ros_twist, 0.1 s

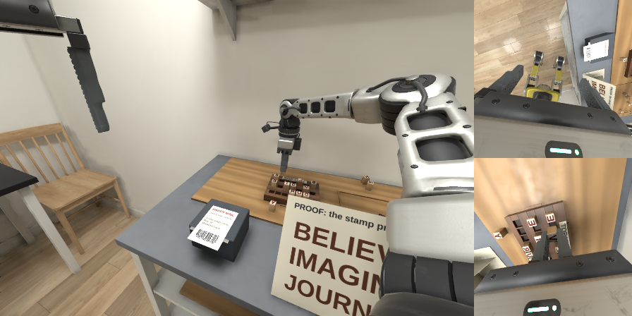R 437 -537 96, 0 0 -100, 48 -88 0, 17. L 342 5 356, 0 0 -100, 0 -100 0, 110. Base. Camera 112 -57 397, 71 -56 -43, -62 -78 0

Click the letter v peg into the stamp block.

right_twist: {linear: {x: 0.001, y: 0.001, z: -0.011}, angular: {x: 0.00, y: 0.00, z: 0.00}}
right_gripper: {position: 0.009}
left_twist: {linear: {x: 0.000, y: 0.000, z: 0.000}, angular: {x: 0.00, y: 0.00, z: 0.00}}
left_gripper: {position: 0.110}
cmd_vel: {linear: {x: 0.000, y: 0.000}, angular: {z: 0.00}}
